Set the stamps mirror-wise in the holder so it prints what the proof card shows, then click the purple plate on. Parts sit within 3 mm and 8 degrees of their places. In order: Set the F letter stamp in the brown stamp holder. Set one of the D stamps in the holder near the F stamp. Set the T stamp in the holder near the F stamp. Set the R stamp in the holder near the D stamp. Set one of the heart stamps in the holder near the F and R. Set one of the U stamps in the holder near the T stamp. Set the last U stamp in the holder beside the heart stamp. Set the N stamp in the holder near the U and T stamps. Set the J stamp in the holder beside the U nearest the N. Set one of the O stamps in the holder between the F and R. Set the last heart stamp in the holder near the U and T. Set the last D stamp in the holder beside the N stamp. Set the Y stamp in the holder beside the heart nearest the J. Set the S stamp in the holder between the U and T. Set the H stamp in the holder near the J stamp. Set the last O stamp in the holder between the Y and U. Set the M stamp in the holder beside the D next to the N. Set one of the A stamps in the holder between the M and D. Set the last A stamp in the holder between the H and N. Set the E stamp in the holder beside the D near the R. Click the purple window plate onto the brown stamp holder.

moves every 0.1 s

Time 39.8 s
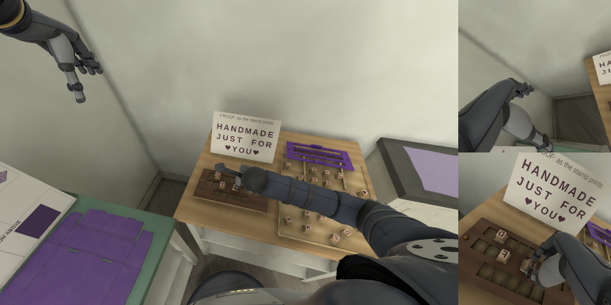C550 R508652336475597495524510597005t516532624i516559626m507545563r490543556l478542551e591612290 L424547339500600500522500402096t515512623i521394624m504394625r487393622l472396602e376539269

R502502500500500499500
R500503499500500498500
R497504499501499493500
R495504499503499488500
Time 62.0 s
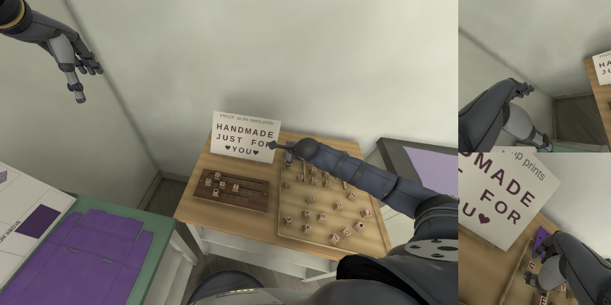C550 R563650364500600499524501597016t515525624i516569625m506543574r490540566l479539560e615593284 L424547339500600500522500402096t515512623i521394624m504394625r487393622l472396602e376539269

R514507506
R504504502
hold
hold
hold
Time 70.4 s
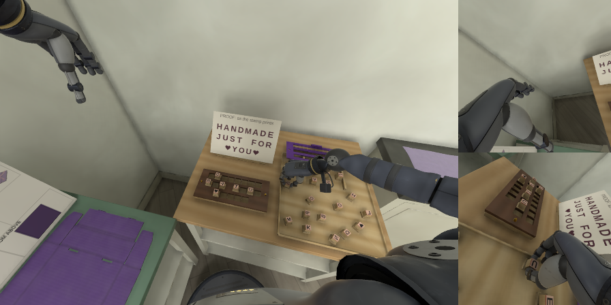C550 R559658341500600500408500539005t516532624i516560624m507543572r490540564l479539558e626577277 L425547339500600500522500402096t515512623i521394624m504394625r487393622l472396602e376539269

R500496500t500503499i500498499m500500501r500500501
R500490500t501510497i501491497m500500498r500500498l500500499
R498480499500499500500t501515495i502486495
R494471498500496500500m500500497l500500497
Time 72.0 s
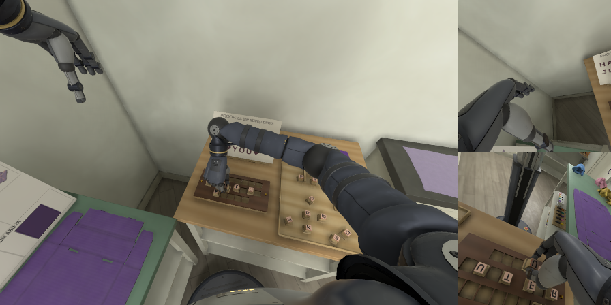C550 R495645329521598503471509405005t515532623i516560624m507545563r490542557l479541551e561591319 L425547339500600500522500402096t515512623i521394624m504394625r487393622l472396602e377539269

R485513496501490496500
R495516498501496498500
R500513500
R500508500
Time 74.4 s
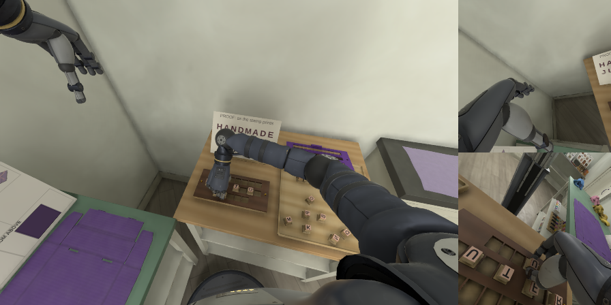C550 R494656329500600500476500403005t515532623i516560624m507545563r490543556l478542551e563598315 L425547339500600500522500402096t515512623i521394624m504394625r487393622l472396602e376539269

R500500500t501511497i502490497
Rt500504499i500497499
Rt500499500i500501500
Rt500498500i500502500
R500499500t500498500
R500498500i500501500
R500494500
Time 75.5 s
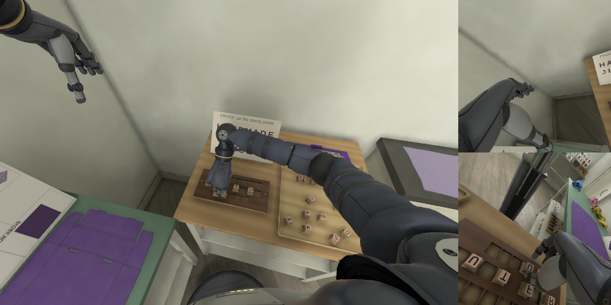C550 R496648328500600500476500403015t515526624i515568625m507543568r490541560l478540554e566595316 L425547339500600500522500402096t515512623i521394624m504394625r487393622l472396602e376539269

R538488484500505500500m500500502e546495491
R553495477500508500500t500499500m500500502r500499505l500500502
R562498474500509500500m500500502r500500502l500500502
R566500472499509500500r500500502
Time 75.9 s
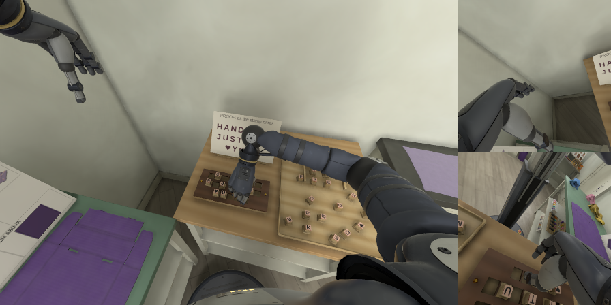C550 R517645319500600501466501406016t514524624i515569626m506543572r490540565l479539558e591593308 L424547339500600500522500402096t515512623i521394624m504394625r487393622l472396602e376539269

R567500471499509500500m500501502l500500502
R566500471499510500500
R566500472499510500500
R567501472499509500500m500500501
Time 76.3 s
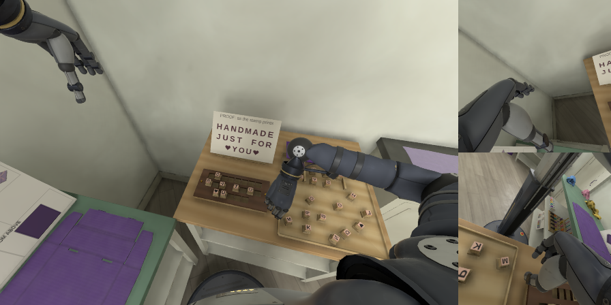C550 R546645307500600500452500412017t514524624i515569626m506543573r490540566l478539560e618582289 L424547339500600500522500402096t515512623i521394624m504394625r487393622l472396602e376539269

R567501472500509500500m500500501
R567503472500510500500
R565507473499509499500
R556512476499508499500
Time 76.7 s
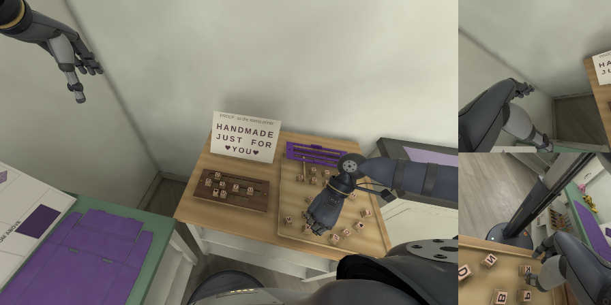C550 R574646295500600500441500420017t514524624i515569626m506543574r490540566l478539560e633557270 L424547339500600500522500402096t515512623i521394624m504394625r487393622l472396602e376539269

R545515481500506500500
R529513489500504500500
R515508495
R506503498
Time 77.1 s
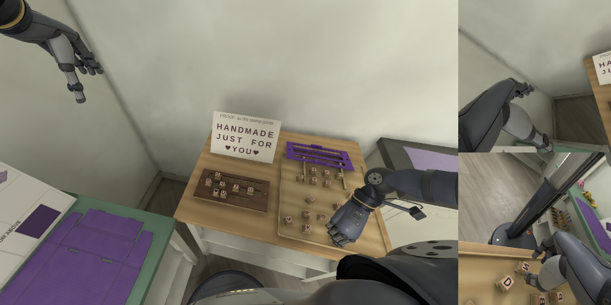C550 R588652289500600500435500424017t514524624i515569626m506543574r490540566l478539560e634548266 L424547339500600500522500402096t515512623i521394624m504394625r487393622l472396602e376539269

R501501499
hold
hold
R500504501i500499500
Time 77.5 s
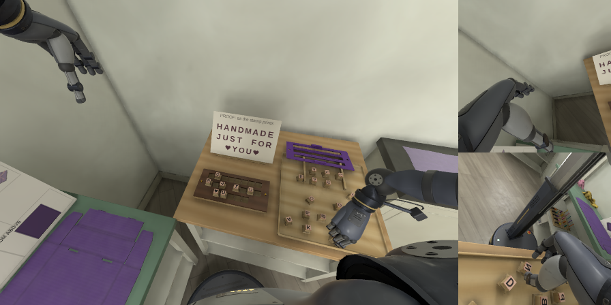C550 R589652289500600500435500424017t514524624i515569626m506543574r490540566l478539560e634548266 L425547339500600500522500402096t515512623i521394624m504394625r487393622l472396602e376539269

R499508501t501505499i501494499m500500499r500500499l501500499
R499511500t500503500i500498500m500501500r499500500l501500500
R500512500t501505499i501495499m500500499r500500499l500500499
R500510500500501500500t500501500i500498500m500500501r500500501l500499500
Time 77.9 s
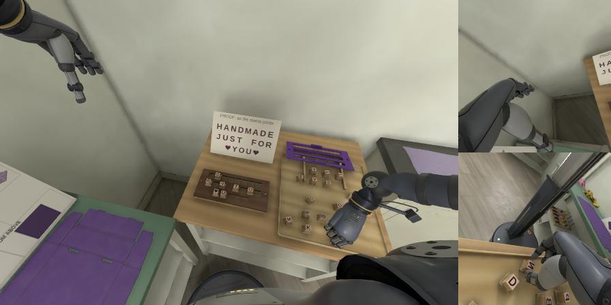C550 R588656289500600500435500424012t515528624i515566625m507544574r490540566l479539559e634552267 L424547339500600500522500402096t515512623i521394624m504394625r487393622l472396602e376539269

R500507500t500503500i500496500
R500504500l500500501
Rt500503500i500496500
Rt500503500i500496500
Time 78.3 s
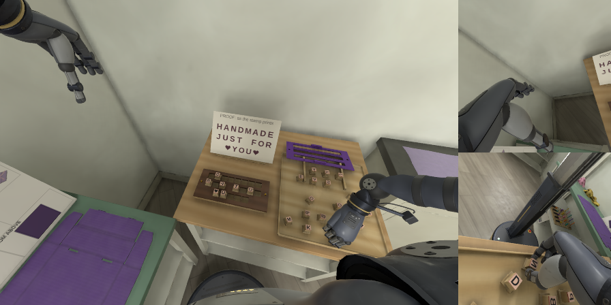C550 R588658289500600500435500424007t515530624i515562625m507543574r490540567l478539560e634554268 L425547339500600500522500402096t515512623i521394624m504394625r487393622l472396602e376539269

Rt500503500i500499500
R500496500t500504499i501495498m500500499r500500499l501500499
R500490500t501511497i502489496m500500497r500500497l501500497
R498480501t502516495i503484494
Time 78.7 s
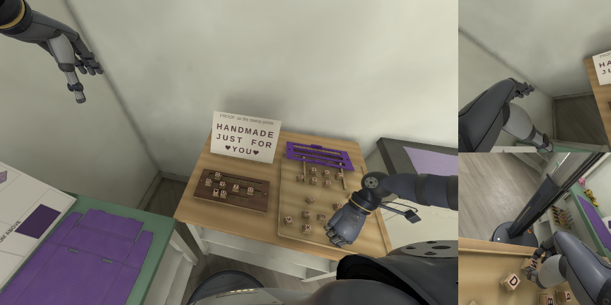C550 R588655289500600500435500424005t515532624i516560625m507543573r490540565l479539558e634552267 L424547339500600500522500402096t515512623i521394624m504394625r487393622l472396602e376539269

R493471504500502500500m500500497r500500497l501500497
R483471513500507500500i502485495m500500497r500500497l501500497
R471477522500513500500m500500497r500500497
R458487531500518500500m500500497r500500497l500500498
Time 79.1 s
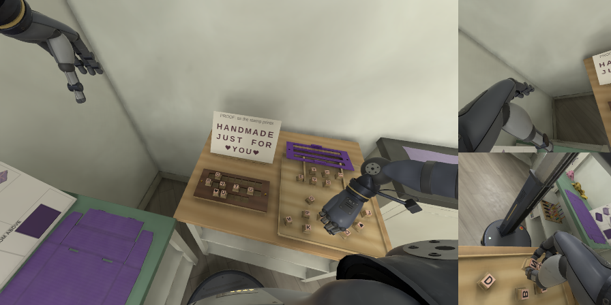C550 R579644297500600500425500434004t515532624i516560625m507544569r490540561l479539555e634548267 L425547339500600500522500402096t515512623i521394624m504394625r487393622l472396602e376539270

R450496539500522500500m500500497r500500497l500500498
R445500543500524500500
R443500544499524499500m500500497r500501497l500501498e486541528
R443500544498525497500e480540533
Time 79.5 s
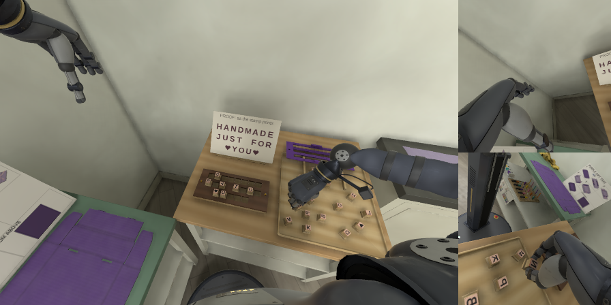C550 R555644315501600498407501464005t515532624i516560625m507544566r490540558l479540552e630565276 L424547339500600500522500402096t515512623i521394624m504394625r487393622l472396602e376539269

R442499544497525496500t502516495m500500497e473541536
R442500543495525496500e467540538
R444500544494525496500m500501498r499501499l500501499e461534540
R446501543493524497500e459527538
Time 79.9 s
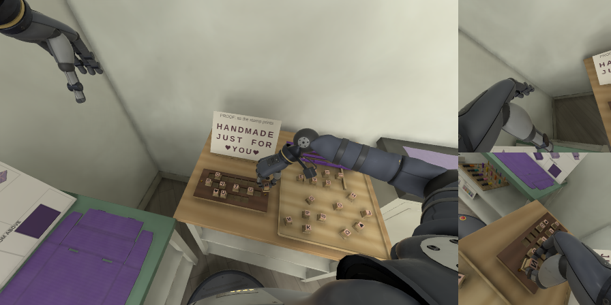C550 R530643333505599488400505499005t515532624i516560625m507544563r490541557l478541551e616582292 L425547339500600500522500402096t515512623i521394624m504394625r487393622l472396602e376539269

R450501539493522497500
R462505530494518497500r500502499l500501500
R475508521495512498500
R488514510496506499500
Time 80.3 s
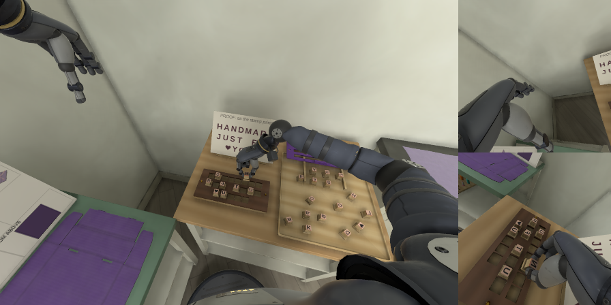C550 R516646344505597477403510521005t515532624i516560625m507545563r490543556l478542551e601589304 L425547339500600500522500402096t515512623i521394624m504394625r487393622l472396602e377539269

R497517503498503499500
R500514500
R501508500
R500504500
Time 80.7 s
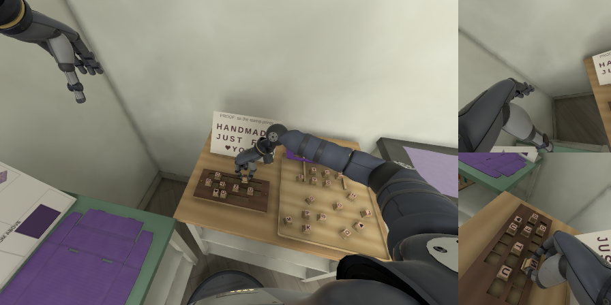C550 R515651345505597476403511523005t515532624i516560625m507545563r490543556l478542551e598591305 L424547339500600500522500402096t515512623i521394624m504394625r487393622l472396602e376539269

hold
hold
hold
R500501499500499501500
R500503499
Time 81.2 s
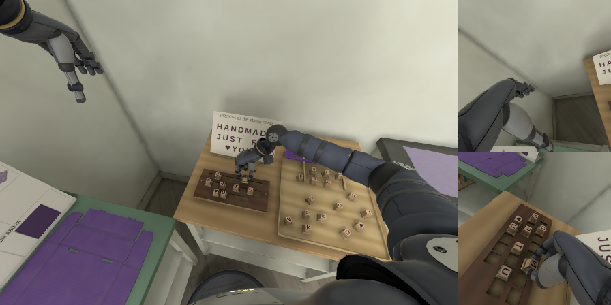C550 R515651345505597476403511522005t515532624i516560625m507545563r490543556l478542551e598592304 L424547339500600500522500402096t515512623i521394624m504394625r487393622l472396602e376539269

R500505499500499500500
R500505500
R500504501
R499502502
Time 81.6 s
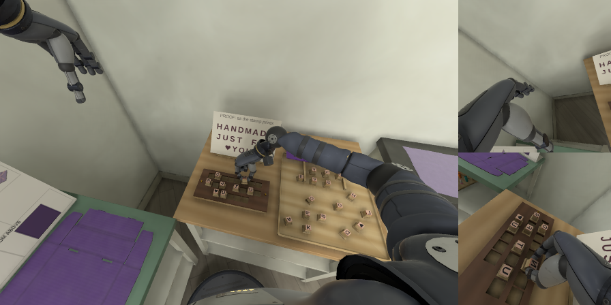C550 R515653345505597476403510521005t515532624i516560625m507545563r490543556l478542551e597592304 L424547339500600500522500402096t515512623i521394624m504394625r487393622l472396602e376539269

R499502502
R500502500502500500500
R501503498507500502500
R502504496512499503500
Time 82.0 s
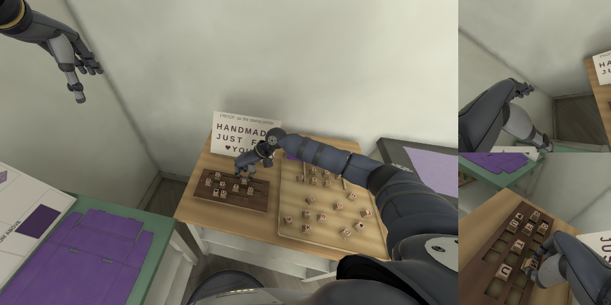C550 R515654345504598480403508522005t516532624i516559625m507545563r490543556l478542551e598593303 L425547339500600500522500402096t515512623i521394624m504394625r487393622l472396602e376539269

R502504494515499503500
R501504494515500503500
R500503496510500502500
R500501498
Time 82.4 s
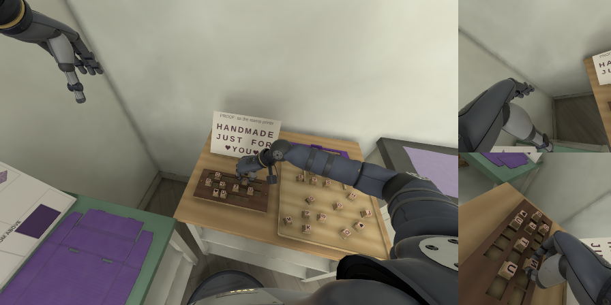C550 R515656344500600500402500522005t516532624i516560625m507545563r490543556l478542551e604593298 L424547339500600500522500402096t515512623i521394624m504394625r487393622l472396602e376539269

hold
hold
R500500500t500508498i501492498
Rt500501500i500500501
R500499500t500498500i500501500
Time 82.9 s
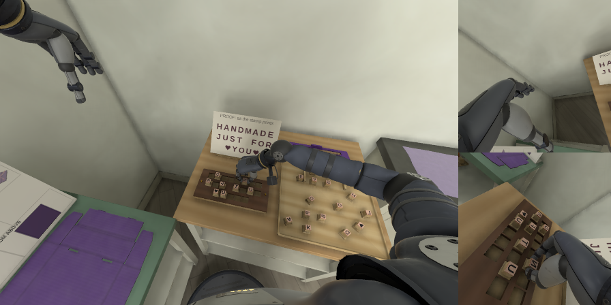C550 R515656343500600500402500522007t515531624i515561626m507545563r490543556l478542551e604593298 L424547339500600500522500402096t515512623i521394624m504394625r487393622l472396602e376539269

Rt500497500i500502499
Rt500496500i500503499
R500498500
R500495500t500499500i499503500m500500502r500499502l500499501
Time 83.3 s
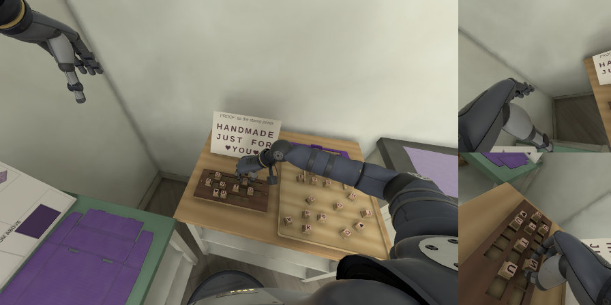C550 R515655343500600500402500522012t515527624i515564625m507545563r490543556l478542551e604593298 L425547339500600500522500402096t515512623i521394624m504394625r487393622l472396602e376539269

R501490500t500497500i500505500m500497504r500496503l501498505
R504481500m500499507r500499505l500499503
R509474500m500500504r500499503l501499505
R524478501i500502500m499500506r500500502l501499504
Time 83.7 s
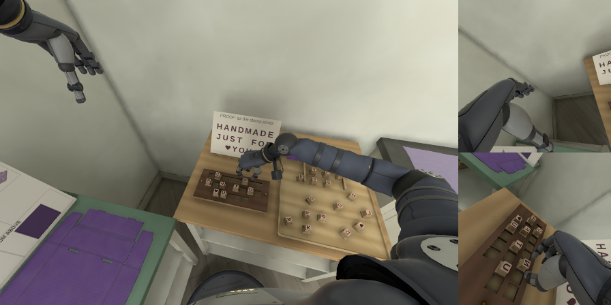C550 R518646343500600500402500522016t515525624i515569625m507543569r490541561l478540556e607590298 L425547339500600500522500402096t515512623i521394624m504394625r487393622l472396602e376539269

R541488503m499500505r500501504
R557495504499501500500m500500502r500501504l500499502
R567499505m500501502
R571500505500501500500r500500502l500500501
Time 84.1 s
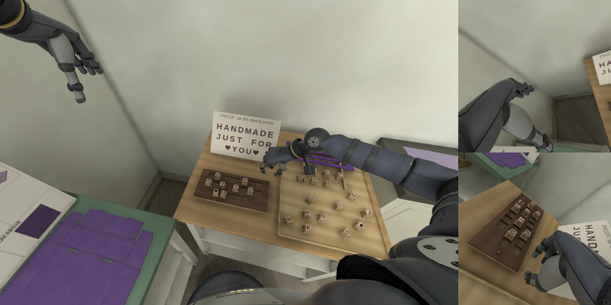C550 R540644345500600500403500523017t515525624i515570625m506543572r490542565l478539559e619580289 L424547339500600500522500402096t515512623i521394624m504394625r487393622l472396602e376539269

R571500505r500499501
R571500505500501500500
R571500505r500499501
R572500506500501500500
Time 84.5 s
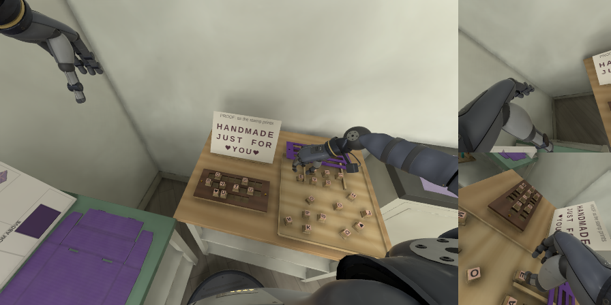C550 R575644348500600500403500524017t515525624i515570625m506544574r490540566l479539559e628570279 L424547339500600500522500402096t515512623i521394624m504394625r487393622l472396602e376539269

R572501506e507484491
R571504505499501500500
R569507505
R560513504500501499500
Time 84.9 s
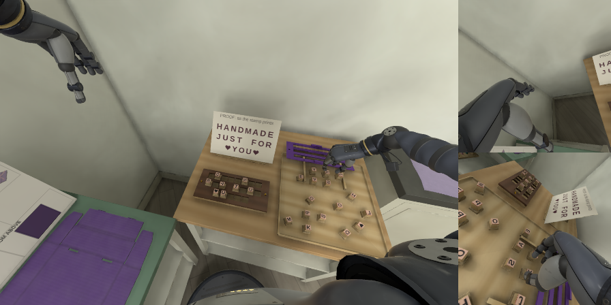C550 R606647351499600500403499526017t515525624i515570625m506544574r490540566l479539559e630566276 L424547339500600500522500402096t515512623i521394624m504394625r487393622l472396602e376539269

R548516503
R530514502
R514508501500500500500
R505503501
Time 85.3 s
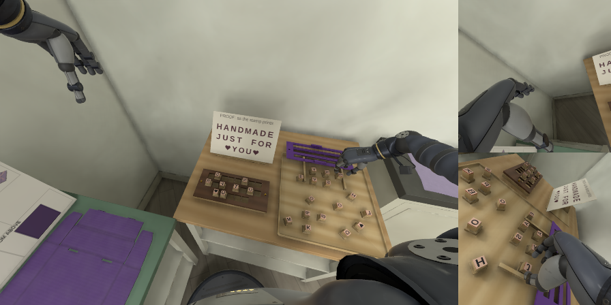C550 R617652351499600500404499527017t515525624i515570625m506544574r490540566l479539559e628571278 L424547339500600500522500402096t515512623i521394624m504394625r487393622l472396602e376539269

hold
hold
hold
R500504500t500502500i500498500
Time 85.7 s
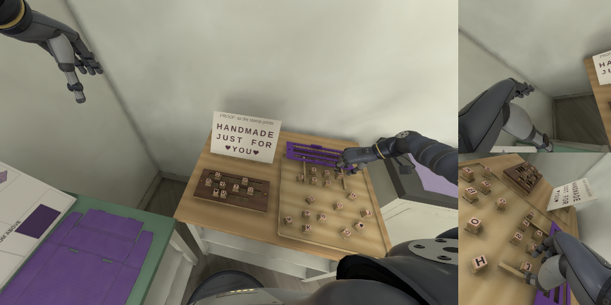C550 R617652351499600500404499526017t515525624i515570625m506544574r490540566l479539559e627572279 L424547339500600500522500402096t515512623i521394624m504394625r487393622l472396602e376539269

R499509500t500503500r500500499
R499512500t501509498i501493499m500500498r500500498l500500498
R499512500t500504500i500497500m500500501r499500500l501500500
R500511500t499503500i499497500m500500501r500500501l500500501
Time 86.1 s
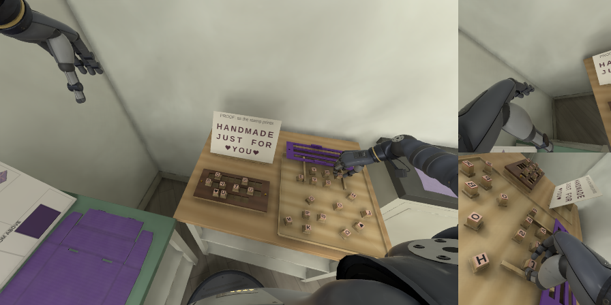C550 R617657351499600500404499526008t516531624i516565625m506543573r490540565l479539559e626575280 L425547339500600500522500402096t515512623i521394624m504394625r487393622l472396602e376539269

R500508500t499501501i499498501
R500504500t500502501
Rt499502500i500496500
Rt500504500i501494500
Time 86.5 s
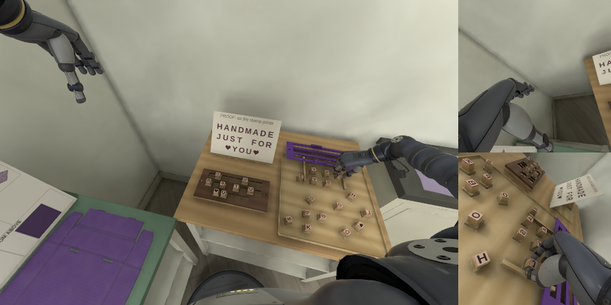C550 R617657352500600500404500527006t515532624i515563626m506543574r490540566l478539560e626575281 L425547339500600500522500402096t515512623i521394624m504394625r487393622l472396602e377539270

Rt499501500i500498500
R499501500t500507498i501493498m500500499r500500499l501500499
R499495500500499500500t500514495i502487495m500500497r500500497l501500497
R497483500t502518494i503484494
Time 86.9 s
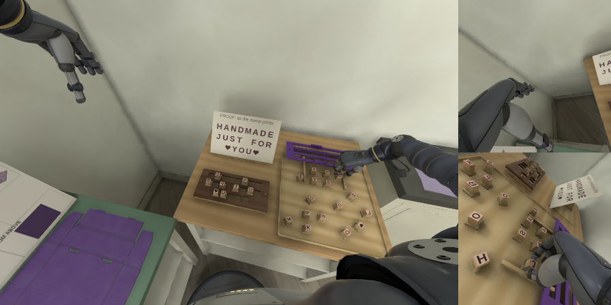C550 R617656351500600500403500526004t515533624i516561625m506544572r490540564l479539558e626575280 L424547339500600500522500402096t515512623i521394624m504394625r487393622l472396602e376539269

R493470499500497500500m500500497r500500497l501500497
R482469495500490500500i503484494m500500497r500500497l501500497
R468476492500483500500m500500497r500500497
R454487490500477500500i502484494m500500497r500500497l500500498
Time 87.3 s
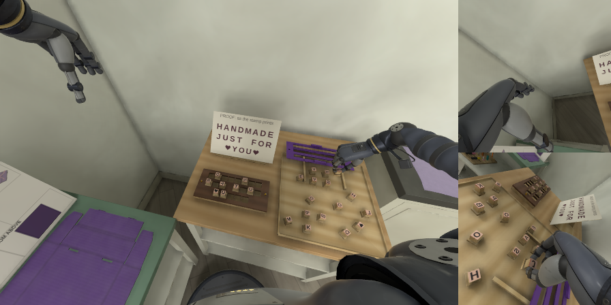C550 R607644349501600500400501508004t515534624i517561625m506544569r490540561l479539555e629569278 L424547339500600500522500402096t515512623i521394624m504394625r487393622l472396602e376539270

R443495488499472500500m500500497r500500497l500500498e494506512
R438500487499469500500e490511517
R437500487499468500500m500500497r500501498l500501498e485517522
R437500486497468498500e480520526
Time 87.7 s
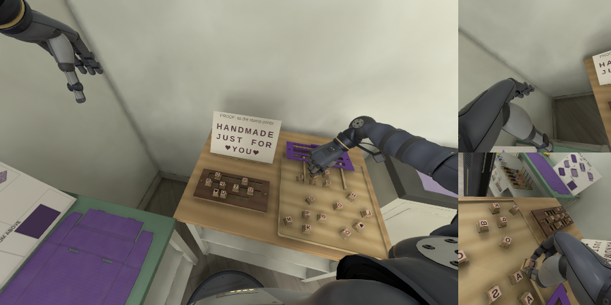C550 R583644344501600500405501468004t515534624i516561625m507544566r491540558l479540553e625573284 L424547339500600500522500402096t515512623i521394624m504394625r487393622l472396602e376539269

R437500486496468496500
R436500487496468494500m500501498r499501499l500501499
R435500487496469492500
R436500486497469492500
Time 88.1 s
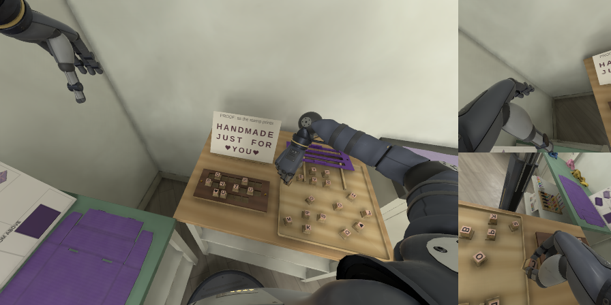C550 R552644337513599497436506423004t515534624i516561625m507545563r490541557l478541551e610583298 L424547339500600500522500402096t515512623i521394624m504394625r487393622l472396602e376539269

R437500486498469492500t503517494r500501499l500501499
R442503486499472493500e448513532
R449507488500476494500e451509526
R465513491500483496500
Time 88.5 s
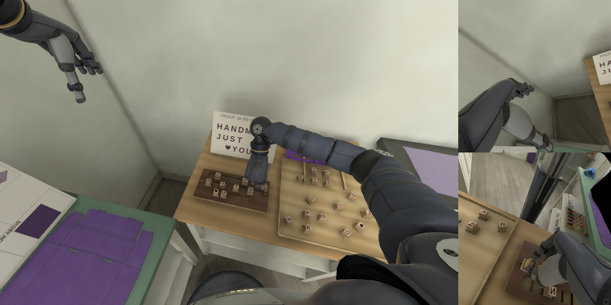C550 R529646332523597503472510404004t516534624i516561625m507545563r490542556l478542551e589589312 L425547339500600500522500402096t515512623i521394624m504394625r487393622l472396602e377539269

R480516495500490498500
R492513498500496499500
R498508499
hold
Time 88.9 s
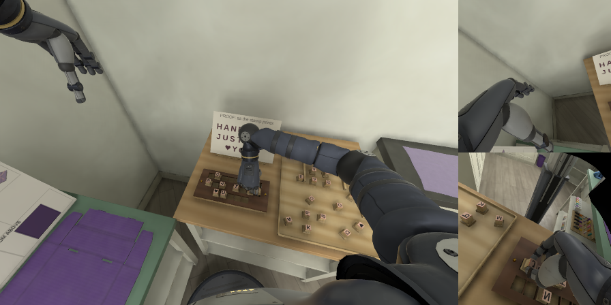C550 R526651331524597505478510403004t516534624i516561625m507545563r490542556l478542551e581592314 L425547339500600500522500402096t515512623i521394624m504394625r487393622l472396602e376539269

hold
hold
hold
R501500499500499500500
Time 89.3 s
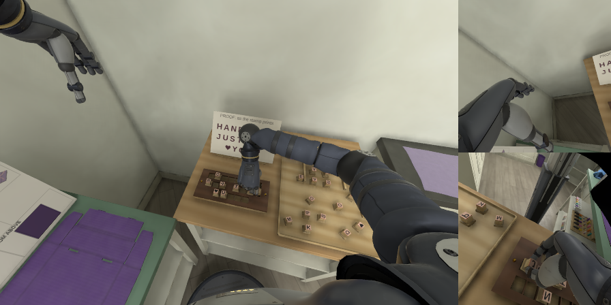C550 R526651331524597505478510403004t516534624i516561625m507545563r490542556l478542551e582592314 L425547339500600500522500402096t515512623i521394624m504394625r487393622l472396602e376539269

R502502499
R501504500
R499504500
R497502499
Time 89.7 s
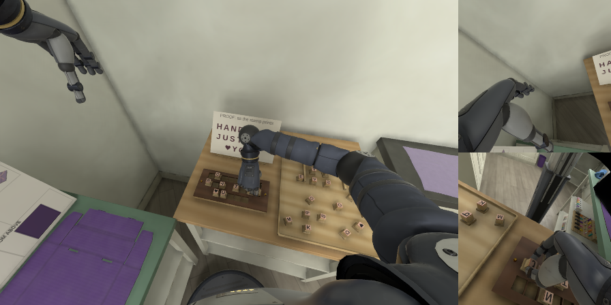C550 R526652331524597505479510403004t516534624i516561625m507545563r490542556l478542551e581592314 L424547339500600500522500402096t515512623i521394624m504394625r487393622l472396602e376539269

R498502499500500501500
R500502500500500502500
R503503501499500507500
R505503501498499512500
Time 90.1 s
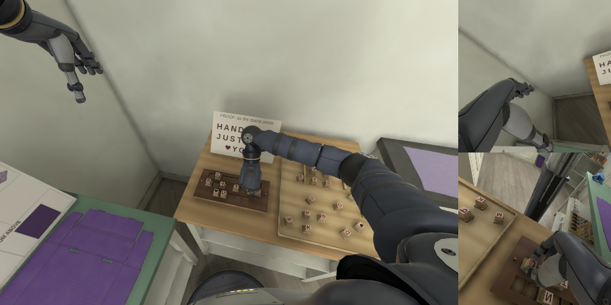C550 R526653331517598504478507403004t516534624i516561625m507545563r490542556l478542551e583593313 L425547339500600500522500402096t515512623i521394624m504394625r487393622l472396602e376539269

R507504501497499515500
R507504501497500515500
R505503501498500510500
hold
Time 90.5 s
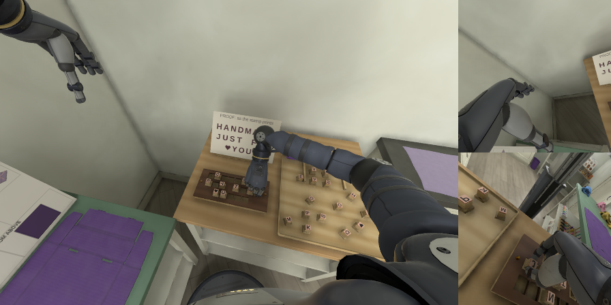C550 R527655331500600500478500402004t516534624i516561625m507545563r490542556l478542551e589593309 L424547339500600500522500402096t515512623i521394624m504394625r487393622l472396602e376539269

hold
R500500500t502513496i502488496r500501500
Rt500504499i500496499
Rt500499500i500501500r500499500
Rt500498500i500502500r500499500
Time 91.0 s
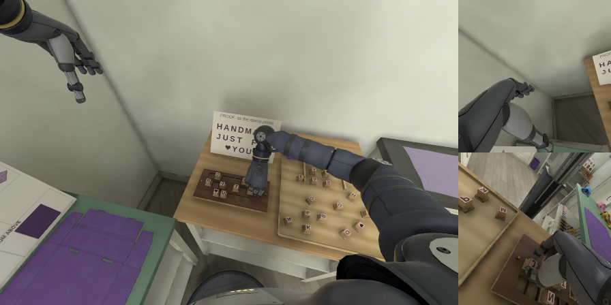C550 R528655331500600500478500402006t516533624i516562625m507545563r490542556l478542551e589593309 L424547339500600500522500402096t515512623i521394624m504394625r487393622l472396602e376539269

R500499500t500497500i500503500
R500498500t500497500i500503500
R500494500t500497500m500500501l500500501
R501490500t500496500i500503500m500499505r500498503l500499501
